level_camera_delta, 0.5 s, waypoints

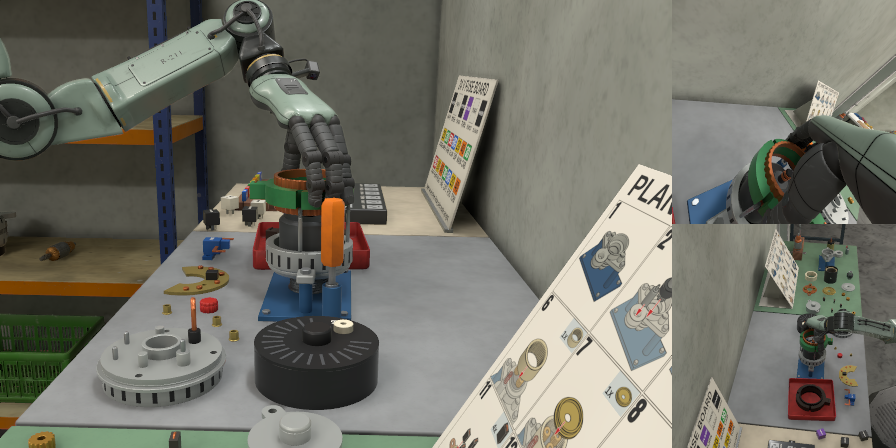R -29 171 859, 6 99 -9, 55 -11 -83, 115, tips 19 -11 147, 28 128 148, 5 125 149, -16 120 146. Base. Camera 323, 0 25 97, 100 -2 0

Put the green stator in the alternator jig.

R499506500501500500489t501539504i498471506m501486501r500495501 B500500500
